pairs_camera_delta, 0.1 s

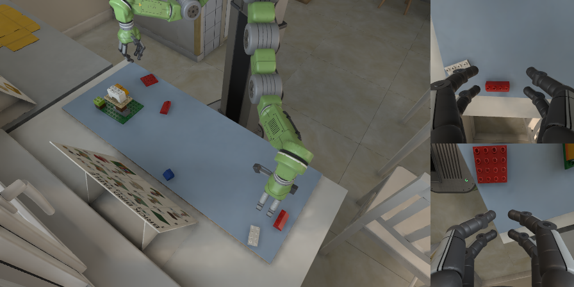R -379 -404 1281, -6 59 81, -82 43 -38, 18, tips 18 -17 147, 18 17 147, -18 17 146, -18 -17 146. L 184 181 899, -5 58 81, 56 -66 50, 75, tips 19 45 147, 18 -46 147, -18 -46 147, -18 46 147. Base. Camera 919, 6 -58 -81

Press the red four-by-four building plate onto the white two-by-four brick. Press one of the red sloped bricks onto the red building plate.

R: position x=-1 y=+0 z=+1 rotation rx=-0.1 ry=+0.0 rz=+0.0 grip=+1 thumb thumb_x=+0 thumb_y=+0 thumb_z=+0 index index_x=+0 index_y=+0 index_z=+0 middle middle_x=+0 middle_y=+0 middle_z=+0 ring ring_x=+0 ring_y=+0 ring_z=+0 | L: position x=-1 y=-1 z=+0 grip=+1 thumb thumb_x=+0 thumb_y=+0 thumb_z=+0 index index_x=+0 index_y=-1 index_z=+0 middle middle_x=+0 middle_y=+0 middle_z=+0 ring ring_x=+0 ring_y=+0 ring_z=+0 | base forward=-1 left=+5 turn_left=+0.0
